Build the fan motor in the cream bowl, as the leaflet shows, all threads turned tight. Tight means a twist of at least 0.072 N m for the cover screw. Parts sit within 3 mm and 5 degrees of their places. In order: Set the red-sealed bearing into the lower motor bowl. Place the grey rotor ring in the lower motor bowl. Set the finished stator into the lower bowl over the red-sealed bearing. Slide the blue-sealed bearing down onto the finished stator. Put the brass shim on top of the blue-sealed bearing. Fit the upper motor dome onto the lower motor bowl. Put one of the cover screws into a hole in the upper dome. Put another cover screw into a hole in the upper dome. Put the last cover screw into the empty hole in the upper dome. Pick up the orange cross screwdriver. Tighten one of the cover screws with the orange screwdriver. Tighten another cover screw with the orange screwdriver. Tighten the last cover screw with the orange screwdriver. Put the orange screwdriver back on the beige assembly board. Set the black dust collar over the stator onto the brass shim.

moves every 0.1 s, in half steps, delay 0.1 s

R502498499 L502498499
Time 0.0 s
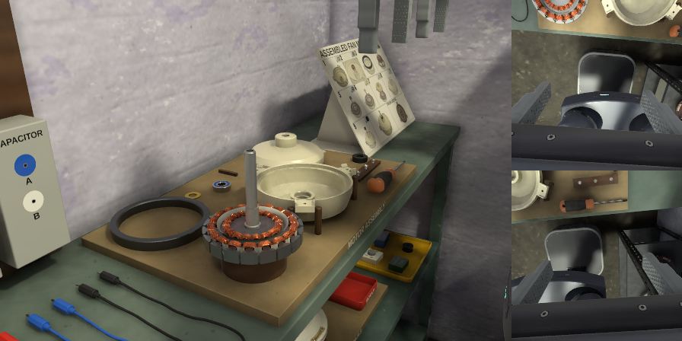C521 R583523472500600500556500583110e658472451 L543520400500600500556500583110e571470328

B503504500
B510513500
B520524500
B529535500
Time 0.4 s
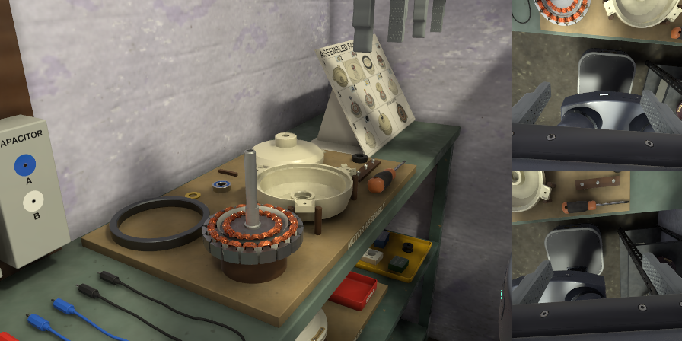C521 R578523470500600500556500583110e651472449 L537519399500600500556500583110e565470326

L493502495 B534541500
B536544500
B534542500
B529536500
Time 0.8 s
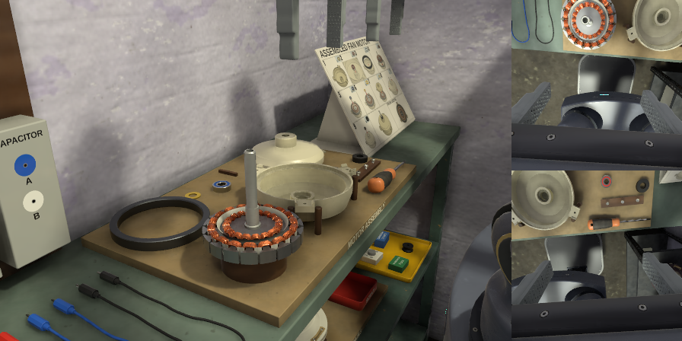C521 R554523463501600500556500583110e629472442 L513520392500600500555500583110e542470319

B522527500
B513516500
hold
hold
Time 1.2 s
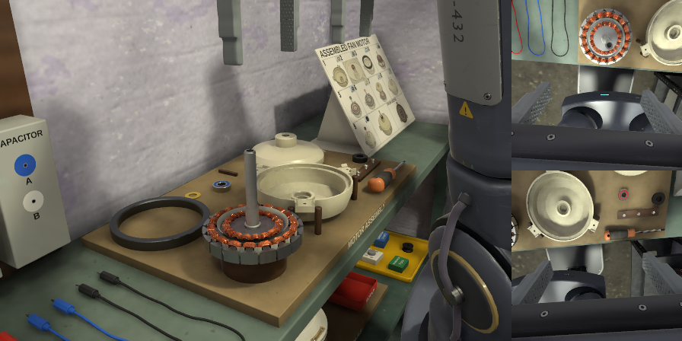C521 R544523460501600500556500583110e620472439 L504520388500600500556500583110e533470316

hold
hold
hold
hold
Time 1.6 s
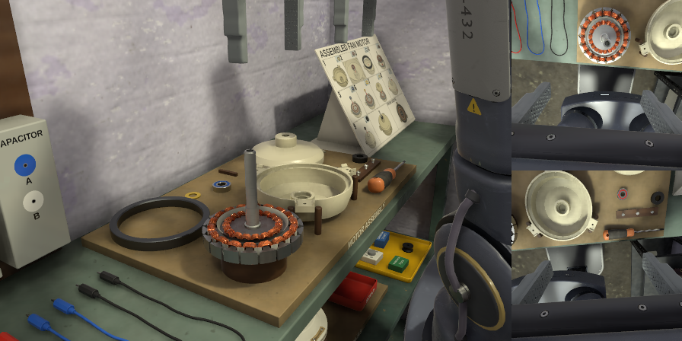C521 R545523461500600500556500583110e620472439 L504520389500600500556500583110e533470317

hold
R500514504500500500460 L492510502500500500460
R500534512500500500460 L477526508500500500460
R500556523500500500460 L461544516500500500460
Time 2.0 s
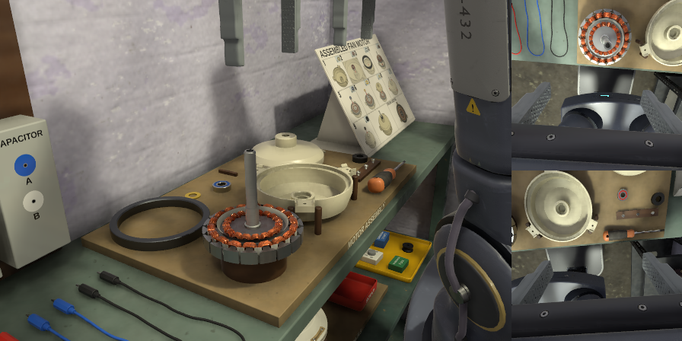C521 R545527462501600500556500583101e619473440 L502522390500600500556500583110e532471318

R499572531500500500460 L452556521
R498584533500500500464 L444564523
R498592536 L436570525501500502460
R499596538 L433574527501500502460
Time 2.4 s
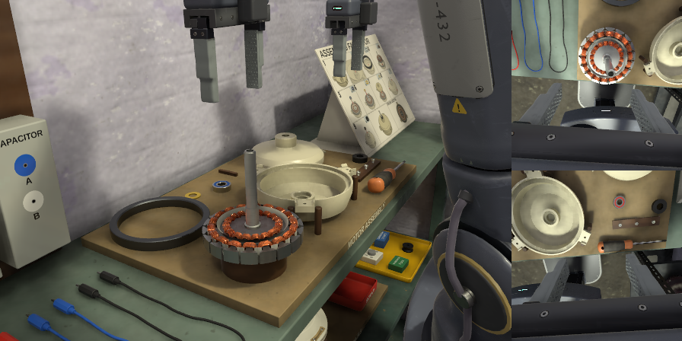C521 R544545469501600499556500583055e616473443 L490536395500600500556500583069e527472326

R499594538501500502500 L435572528501500502465
R499592538 L437572527
R499594538 L434574526
R498596540 L433574527
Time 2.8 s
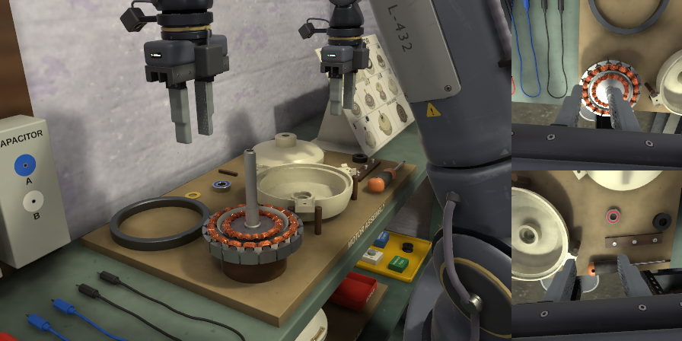C521 R543565478500600499556500583050e610476449 L476552401500600500556500583034e518476338

R497592539 L434572526
R498582533 L437572527
R500572528 L434574526
R501554522 L433574527
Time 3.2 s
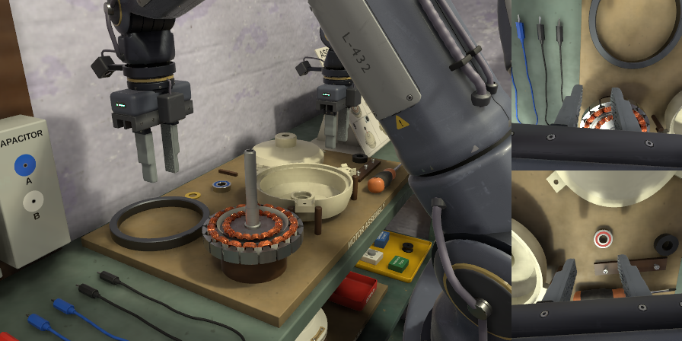C521 R543584485500600499556500583050e602481457 L461568407500600500556500583034e508485349

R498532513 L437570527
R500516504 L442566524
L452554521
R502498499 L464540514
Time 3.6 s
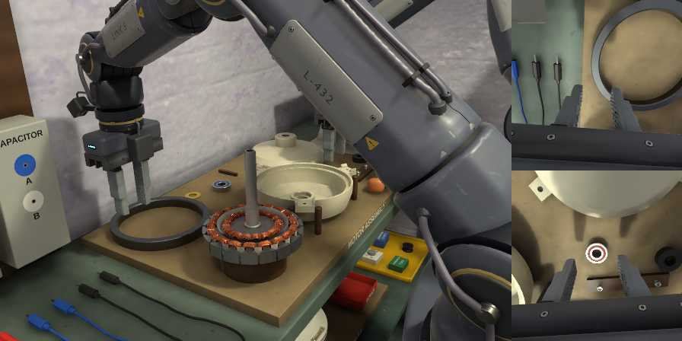C521 R543589487500600500556500583050e600483460 L449582413500600500556500583034e498496358

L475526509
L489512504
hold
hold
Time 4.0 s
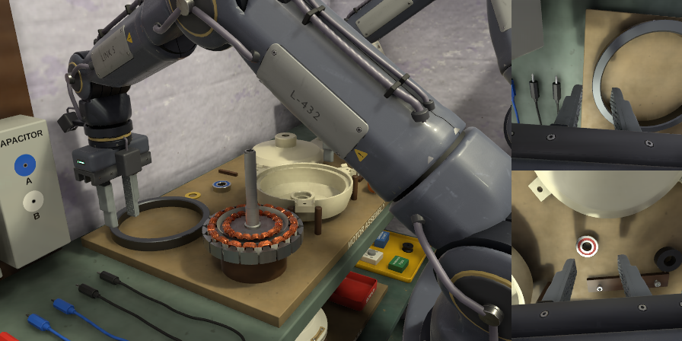C521 R542589487500600500556500583050e600483460 L445586415500600500556500583034e496500361

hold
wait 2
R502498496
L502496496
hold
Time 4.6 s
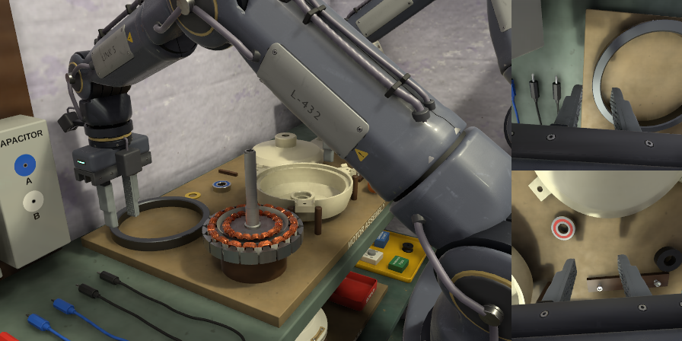C521 R543588487500600500556500583050e600483459 L445586414500600500556500583034e496500360

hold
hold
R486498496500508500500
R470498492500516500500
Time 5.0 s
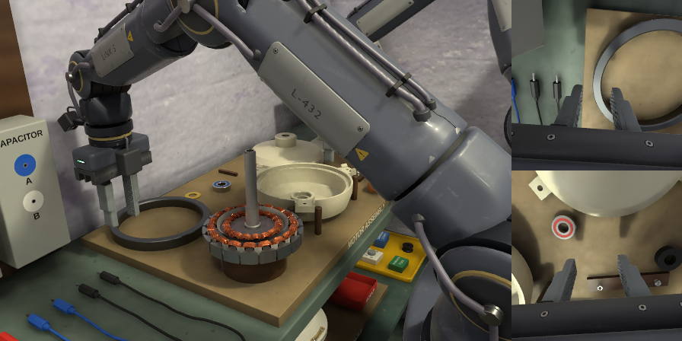C521 R542588487500600500556500583050e599483459 L446586414500600500556500583034e496500360

R453498490502524499500
R445498488503530501500
R453498490501526502500
R468498493500518500500
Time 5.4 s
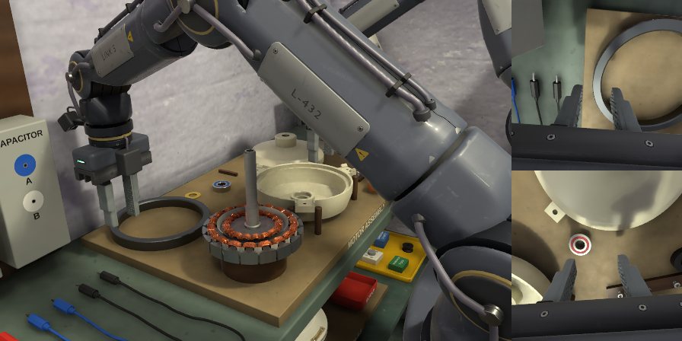C521 R532588485500600501570499571050e591485460 L445586414500600500556500583034e496500360

R485498495500510500500
hold
hold
hold
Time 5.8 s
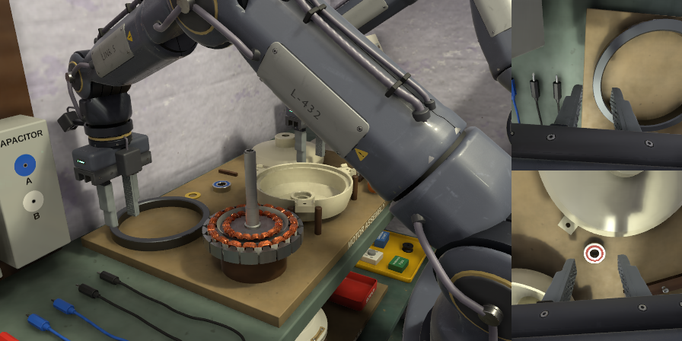C521 R529588485500600500575499566050e590486460 L445586414500600500556500583034e496500360

R499510498
R498520497
R498526497
R499526498
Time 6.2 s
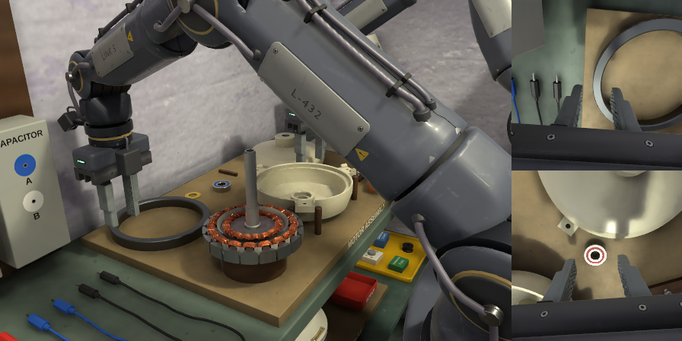C521 R529591485500600500575500566050e588487461 L445586414500600500556500583034e496500360

R499524498
R501518497500500500460
R502512499500500500460
R502506499500500500460
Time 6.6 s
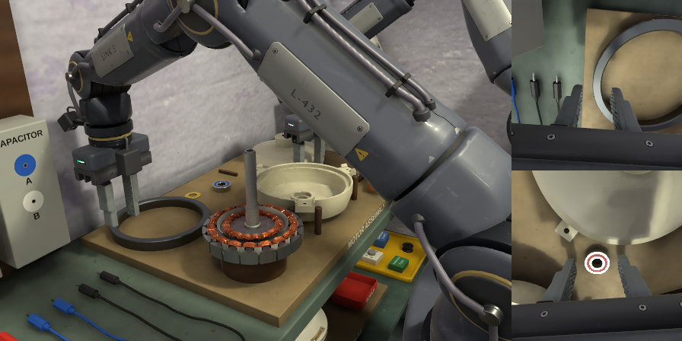C521 R528596484500600500575500566050e586489462 L445586414500600500556500583034e496500360

R502502499501500502460
R502498499501500502469
hold
hold
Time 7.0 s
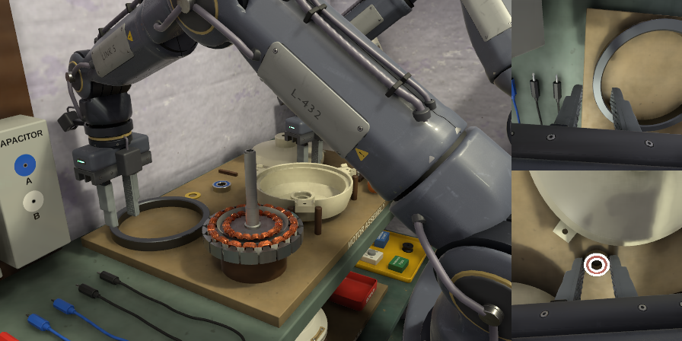C521 R529597485500600500575500566031e586489462 L445586414500600500556500583034e496500360

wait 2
R500482496
R497464490
R493444476
R489432460e519478480
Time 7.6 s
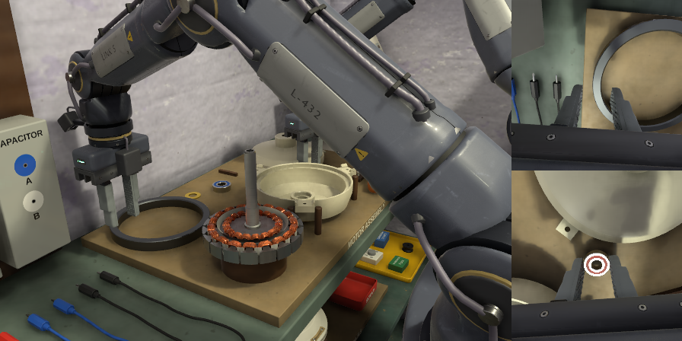C521 R528592483500600501575500566031e588486459 L445586414500600500556500583034e496500360

R482434441
R477446428
R472470412
R470494404
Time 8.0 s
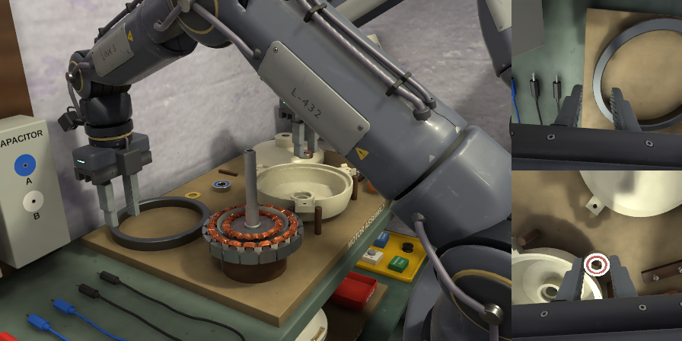C521 R524580471500600501575500566031e590481454 L446586414500600500556500583034e496500360

R472516415
R478526430
R485526451498500501500
R492518466
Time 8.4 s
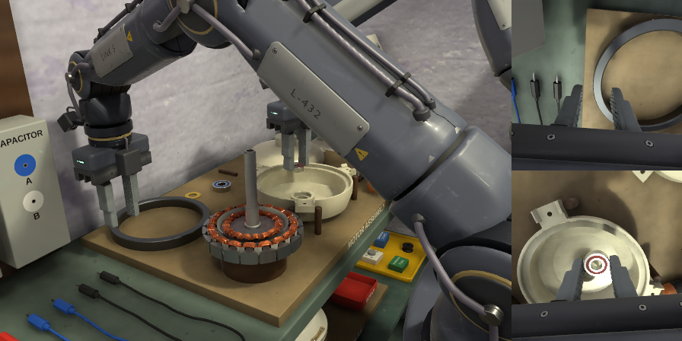C521 R518583454500600501575499566031e583482450 L445586414500600500556500583034e496500360

R495508484
R500502496
hold
hold
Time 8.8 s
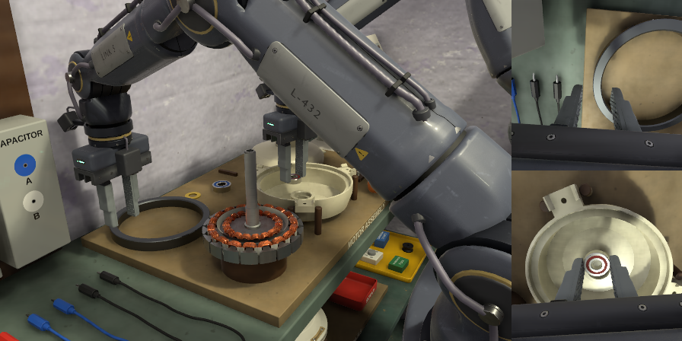C521 R517585451500600500575500566031e582482450 L445586414500600500556500583034e496500360

R510506490
R519514480
R522516478
R519516480
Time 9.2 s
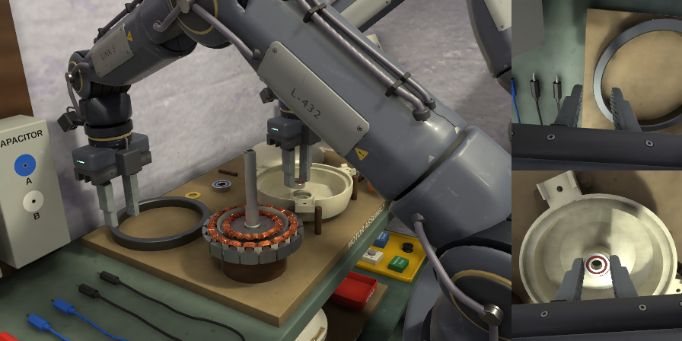C521 R520588448500600500575500566031e583481449 L445586414500600500556500583034e496500360

R512514489
R504514495
R502512499
R502510499
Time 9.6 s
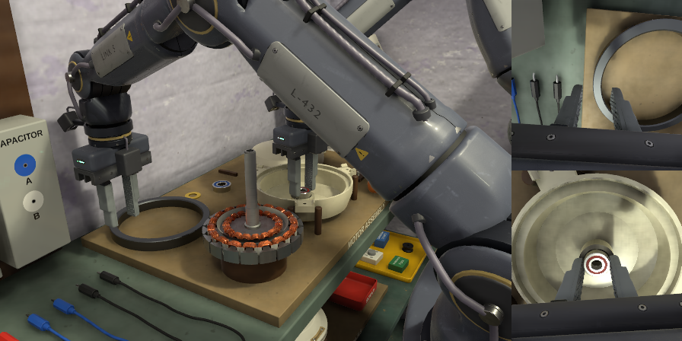C521 R521591446500600500575500566031e582482449 L445586414500600500556500583034e496500360

R502506499
hold
hold
R502498499
hold
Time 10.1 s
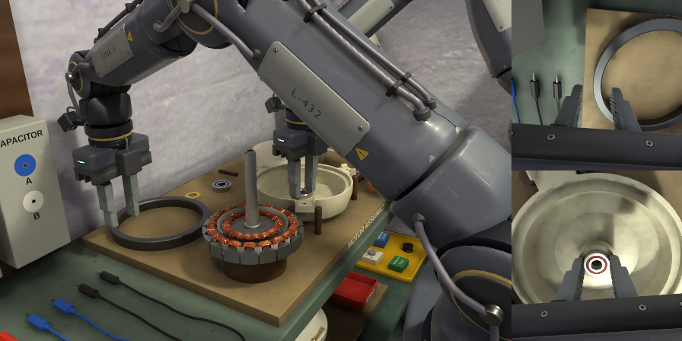C521 R521591446500600500575500566031e581482449 L445586414500600500556500583034e496500360

hold
hold
R502498499500500500510
R502498499500500500507
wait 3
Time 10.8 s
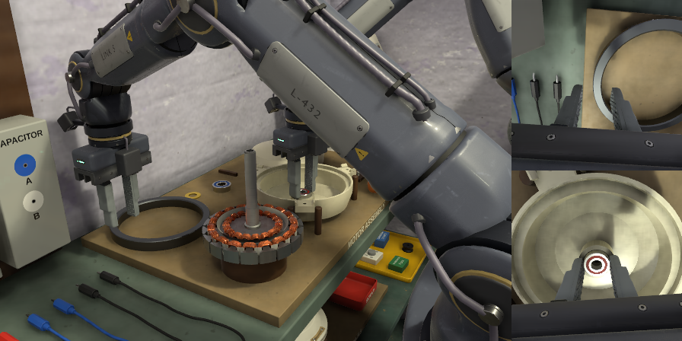C521 R521591446500600500575500566036e582482449 L445586414500600500556500583034e496500360

hold
R502496499
R502492499
R502488499
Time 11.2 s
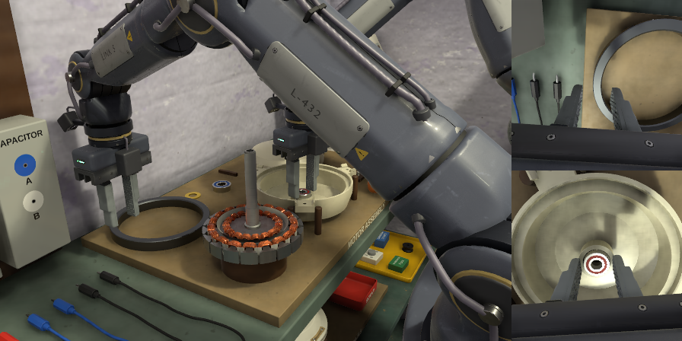C521 R521591446500600500575500566038e582482449 L445586414500600500556500583034e496500360

R502488499
hold
hold
R502498499500500500482
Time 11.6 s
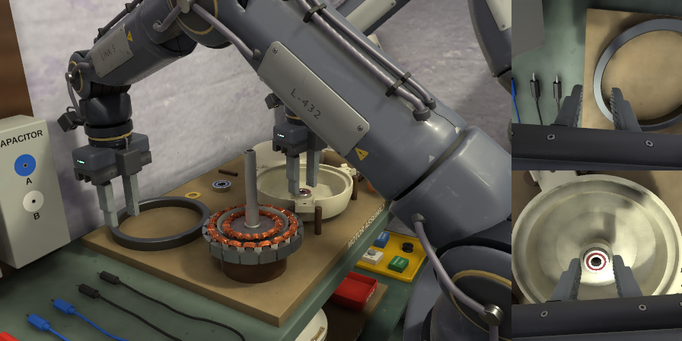C521 R521589446500600500575500566038e583481449 L445586414500600500556500583034e496500360

hold
hold
hold
hold
hold
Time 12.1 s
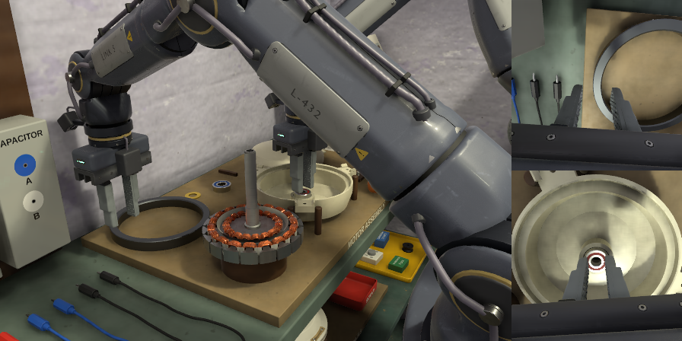C521 R521589446500600500575500566020e583481449 L445586414500600500556500583034e496500360

hold
R502504499
R502512499
R502516499
R502516499
R502522499
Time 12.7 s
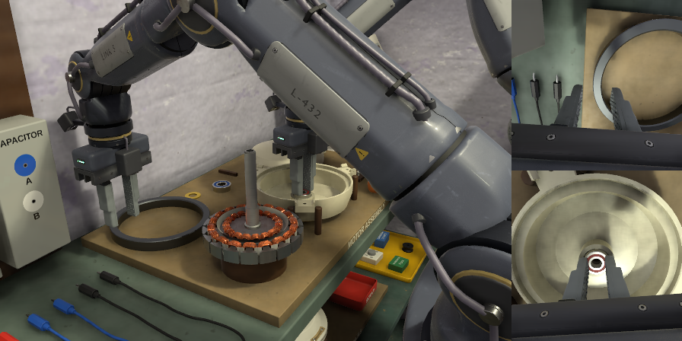C521 R521591446499600500575500566020e582482449 L446586414500600500556500583034e496500360

R502526499
R502526499
R502532499
hold
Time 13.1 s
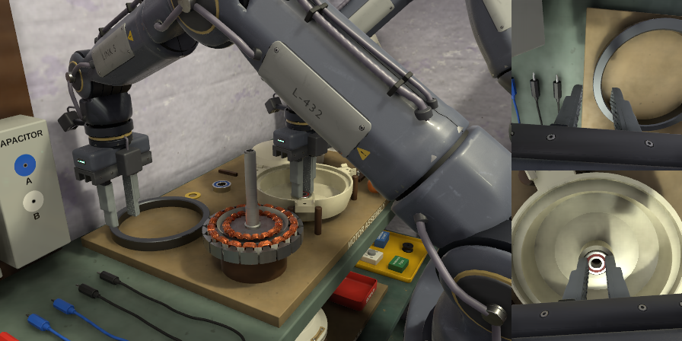C521 R521591446500600500575500566020e581482449 L446586414500600500556500583034e496500361

hold
R497502499500500500514
R487474501500498500500
R463452500501494502500
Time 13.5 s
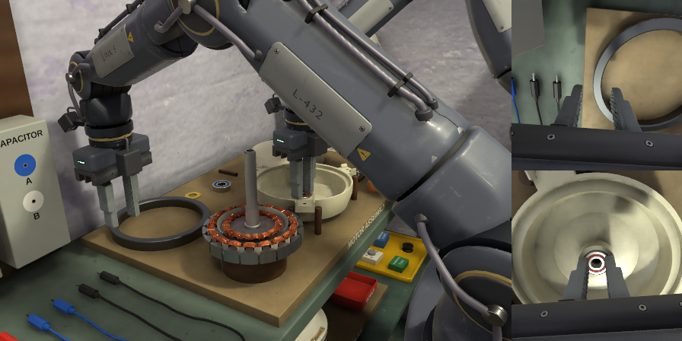C521 R520591447500600500575500566020e581482449 L445586414500600500556500583034e496500361

R443448498501492502500
R421458499500490500500
R405470504500486500500
R401484504500486500500
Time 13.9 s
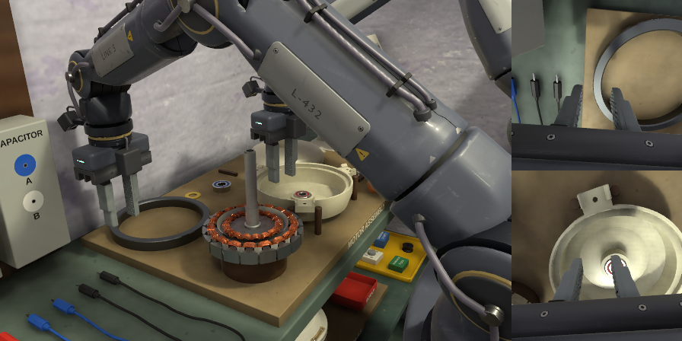C521 R506582447500600500570500571034e573485448 L445586414500600500556500583034e496500360

R397494501500486500500
R399506501501486502500
R400514502501486502500
R408520504501486502500
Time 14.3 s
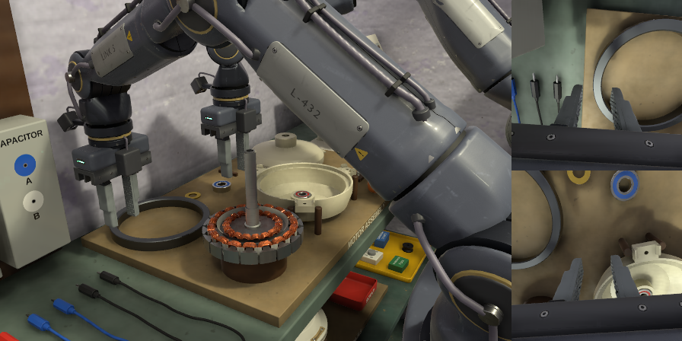C521 R487581448501600500563499577034e560494447 L445586414500600500556500583034e496499360

R421520504499488503500
R444516502499492503500
R463510500501496502500
R484504500501498502500
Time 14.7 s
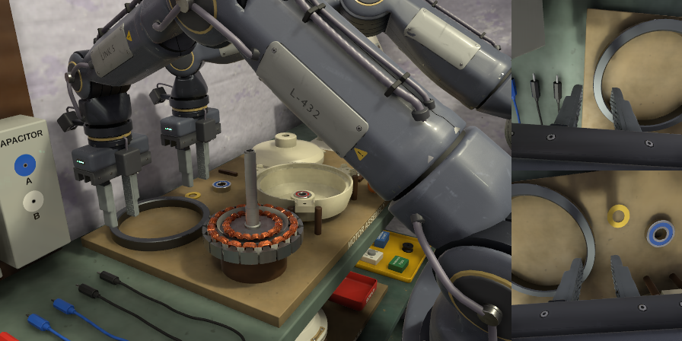C521 R469586448500600500556500583034e545509444 L445586414500600500556500583034e496499360

hold
hold
hold
hold
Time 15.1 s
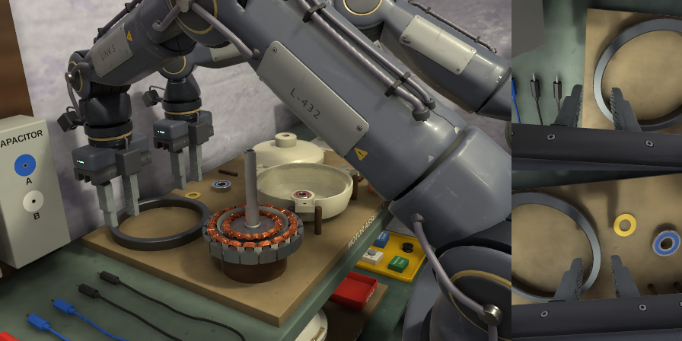C521 R468586448500600500555500583034e545510444 L445586414500600500556500583034e496499360

hold
R503498501
hold
R503498501
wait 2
R502512499 L503512501
R503524498 L501526502
R504534500 L500534500499498498500
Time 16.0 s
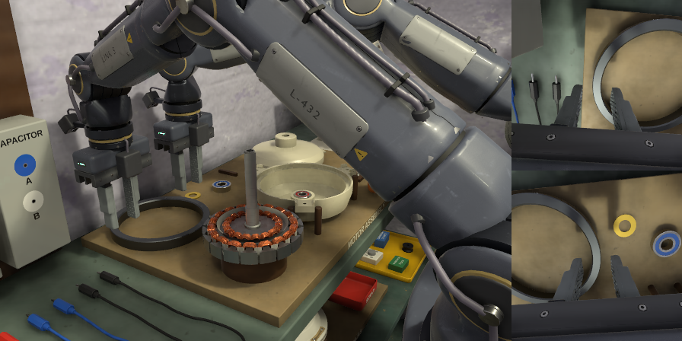C521 R468588448500600500556500583034e544510444 L445589414500600500556500583034e496501361

R504534500 L500532500
R504530500 L500528500
R503520498500500500466 L502522499501500502466
R503512498 L502512499
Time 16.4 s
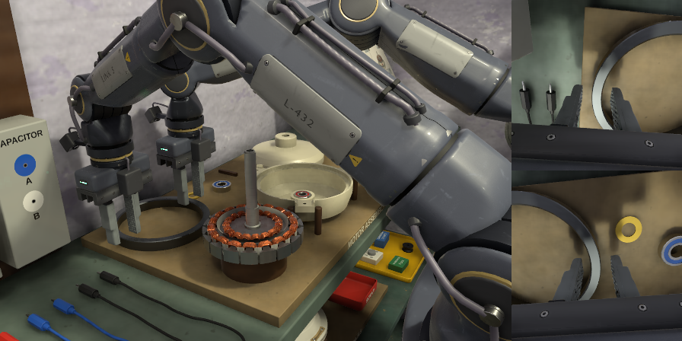C521 R468595448500600500556500583034e543512445 L445595414500600500555500584034e494503362

R502506499 L503506501
R503502501
hold
hold
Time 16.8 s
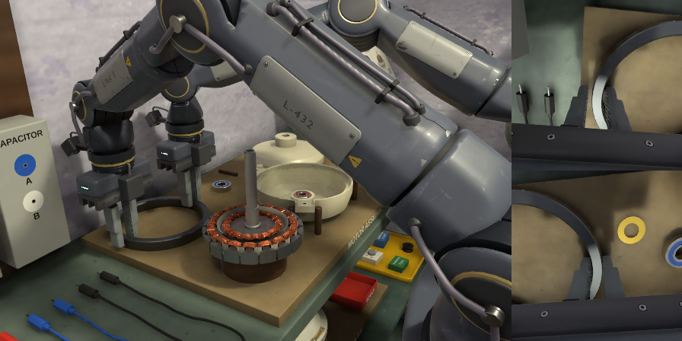C521 R468596448500600500556500583014e543513445 L445596415500600500555500584014e494504363

hold
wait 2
R506484503 L505482497
R515466505 L512464500
R535446510502500499500e531464514 L534446506
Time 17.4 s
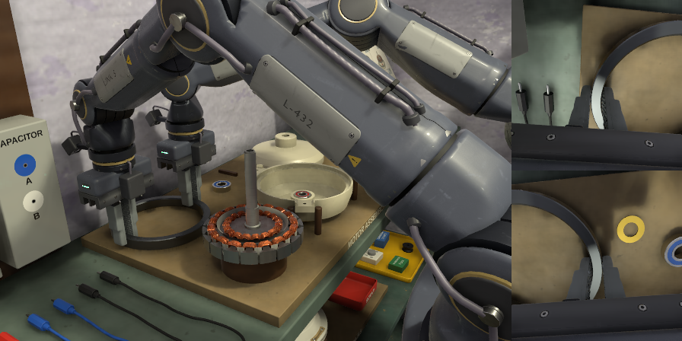C521 R469593448500600499555501583014e544511445 L446593415500600500555500584014e495502362

R557438515 L554438510
R575432519 L573430515
R588430521 L584428518
R599440524 L594438520
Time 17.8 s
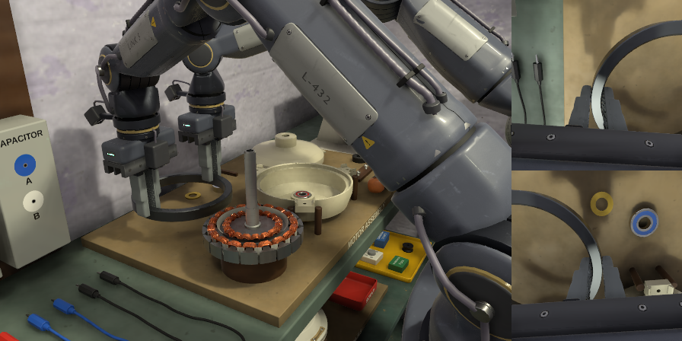C521 R483581452500600500555500583014e558497449 L460581418500600500555500584014e504492360

R607454526 L603452522
R610474527 L605474523
R614488529 L611488524
R614498526 L611496524
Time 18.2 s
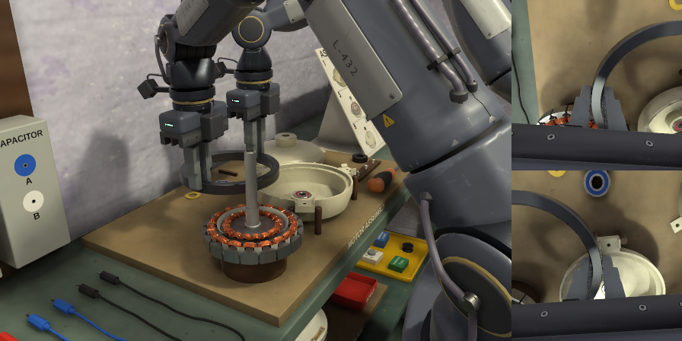C521 R505575457499600500555501583014e578485452 L483575423500600500555500584014e514484359

R613500527 L608500523
R606504524 L603504522
R595504521 L592504519
R569502516 L565502513
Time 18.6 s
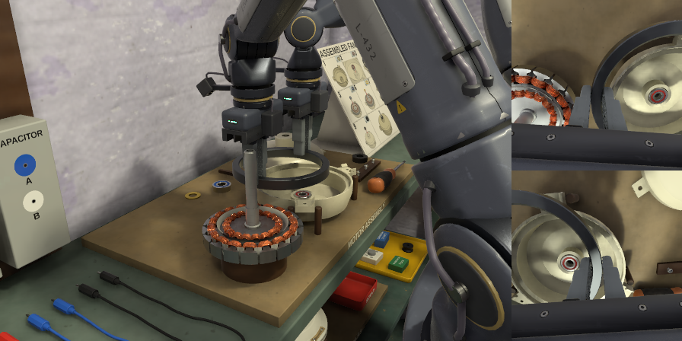C521 R527577462499600500555501583014e595479452 L504577428500600500555500584014e522481361

R547500510 L543500507
R524498505 L522498501
R510496501
hold
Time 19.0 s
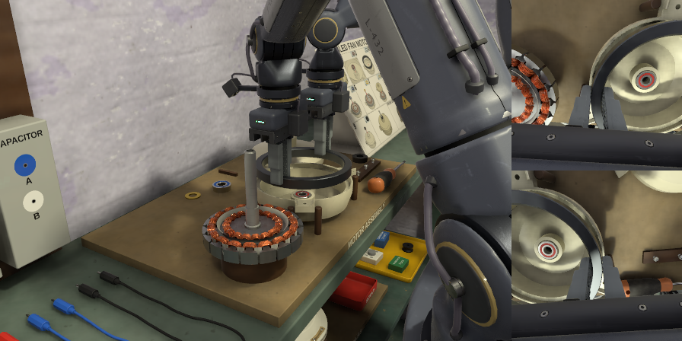C521 R533577463500600500555500583014e599478451 L510577430500600500555500584014e524481362

R503496501
R503498501 L499498498
R503508501 L498508497
R502518499 L498516497
R500518500 L498518497
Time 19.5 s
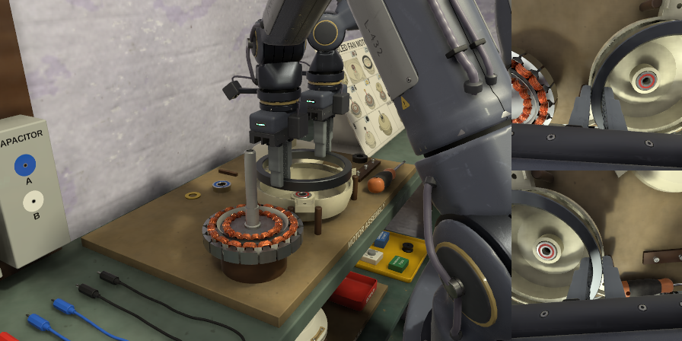C521 R533580463500600500555500583014e598478452 L510580430501600500555500584014e524481363

R501514502 L499512498
R503510501 L498510497
R503510501 L498508497
R503508501 L498508497
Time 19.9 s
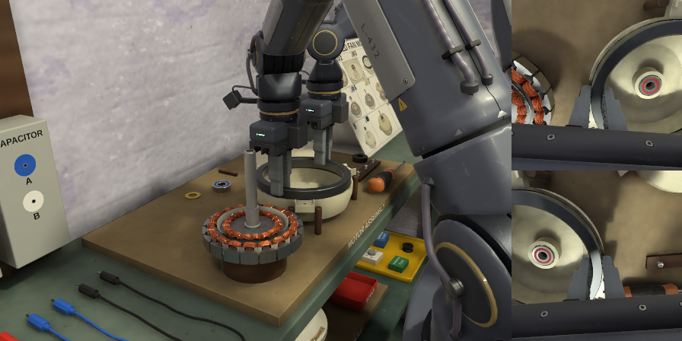C521 R532583463500600500555500583014e596479453 L510583430500600500555500584014e524482365

R503508501 L498508497
hold
hold
R503500501500500500516 L498498497500500500516
R503496501 L498496497
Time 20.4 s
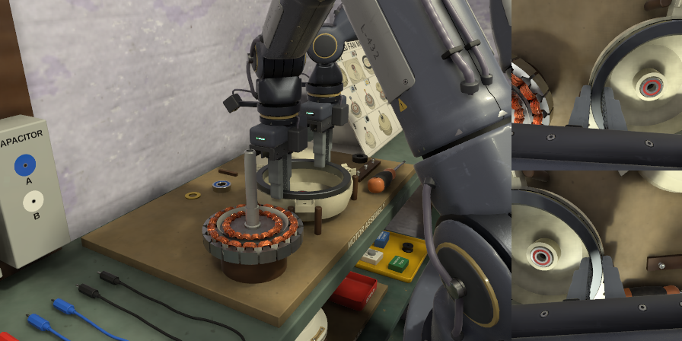C521 R532584463500600500555500583014e596479453 L510584430500600500555500584014e523483365

hold
R503496501502500499500
hold
hold
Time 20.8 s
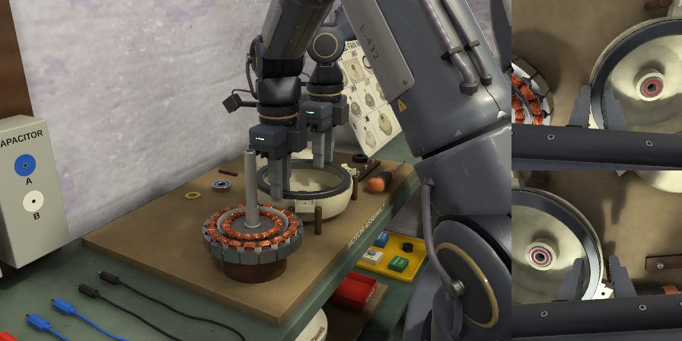C521 R533583464500600500556500583030e596479453 L510584430501600500555500583014e523483365

R500498496
hold
hold
hold
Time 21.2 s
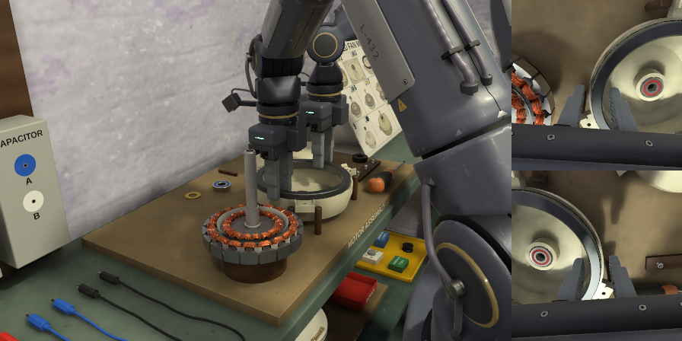C521 R533583463500600500556500583030e596479453 L509584430500600500555500584030e523482365

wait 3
R501498497
hold
hold
R501494497 L502494499
R501482497e500486504 L502480499e498484501
R501464497e499468505 L501464497e498466501
R501452497e499456503 L501452497e498456501
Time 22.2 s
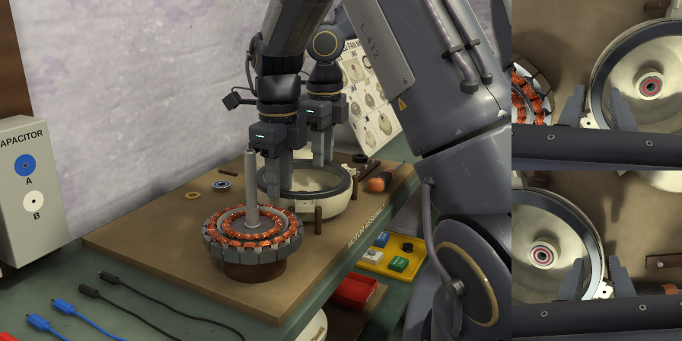C521 R532580463500600500555500583030e596476453 L510581430500600500555500584030e523479365

R501446497e502456499 L502446496e499456498
R502452499e500458500 L501452497e500458500
R502454499e498458501 L501456497e499458503
R501464497e495460503 L502464499e499462505
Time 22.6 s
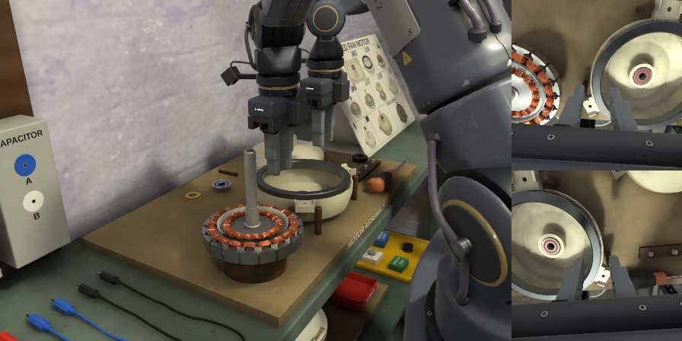C521 R533570463500600500555500583030e597466453 L510570430500600500555500584030e523469364

R499476498e491468505 L502476499e497470506
L501492497
hold
hold
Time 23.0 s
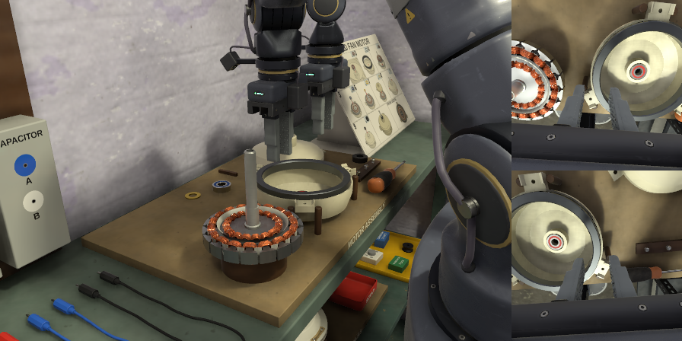C521 R532566463500600500556500583030e596462453 L510567430500600500555500584030e523465365

hold
hold
R493492481500500500510 L488494484500500500504
R484488463 L475490468
